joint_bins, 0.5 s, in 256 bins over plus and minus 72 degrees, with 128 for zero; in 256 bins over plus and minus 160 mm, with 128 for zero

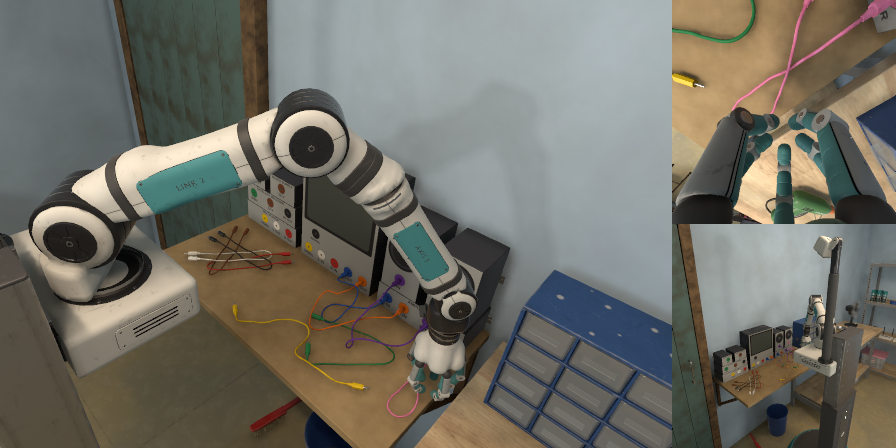R joints 42 59 84 0 35 49, 508 -404 72, 2 -2 -100, -2 -100 2, 29, tips 0 -23 147, 21 -7 146, 14 18 146, -13 18 146, -22 -7 147. Torso joints 894. Base. Camera -96 -623 853, 63 55 -55, 69 -72 7

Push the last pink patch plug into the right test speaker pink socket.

128 130 126 128 130 128 48 128 128 128 128 128 128 128 128 128 128 128 128 128 128 128 128 128 128 128
